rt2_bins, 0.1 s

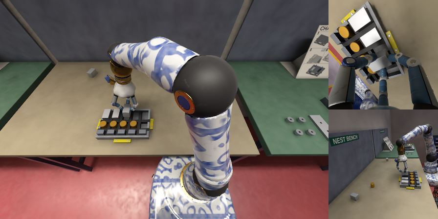R 360 331 946, -11 13 -98, 51 -84 -17, 31, tips 0 -25 146, 19 10 145, -21 12 146. Base. Head 0 55. Camera 12 151 1416, 57 0 -82, 0 -100 0

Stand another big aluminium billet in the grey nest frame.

0 127 130 126 128 128 128 226 128 128 128 128 128 128 128 128 128 128 128 128 128 128
